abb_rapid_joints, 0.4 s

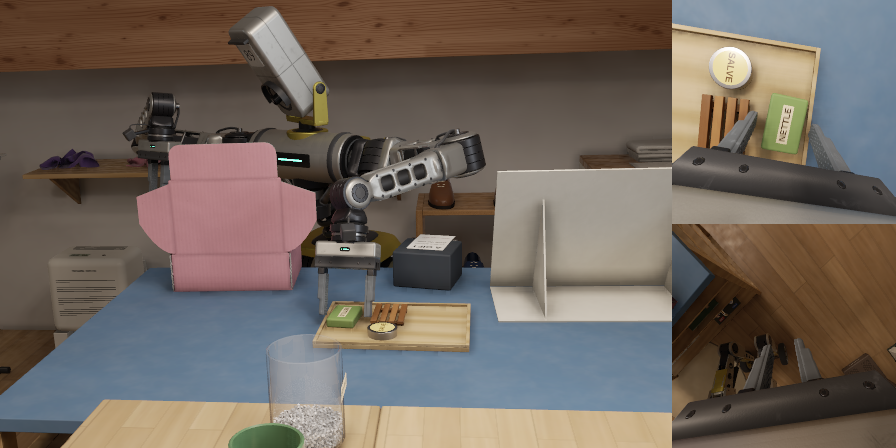R joints 94 83 -56 138 -69 109 -122, 275 -297 140, 16 -1 -99, -1 -100 1, 30. L joints 119 68 -125 92 -94 67 -135, 507 438 28, 32 13 -94, 36 -93 0, 72. Torso joints 274. Base. Camera 1634 1267 537, -78 -58 -24, -59 81 -4
T_ROB_R: MoveAbsJ [93.6,83.3,-56.5,138.2,-69.2,108.9,-121.6], vmax, fine, tool0;
T_ROB_R: g_MoveTo 30.1;
T_ROB_L: MoveAbsJ [119.5,68.1,-125.2,92.3,-94.1,67.5,-134.9], vmax, fine, tool0;
T_ROB_L: g_MoveTo 72.0;
Set_torso [274.2];
Set_base [0.0,0.0,0.0];

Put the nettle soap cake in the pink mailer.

T_ROB_L: MoveAbsJ [119.5,68.1,-125.2,92.3,-94.1,67.6,-135.0], vmax, fine, tool0;
T_ROB_L: g_MoveTo 36.0;
Set_base [-0.2,0.0,0.0];
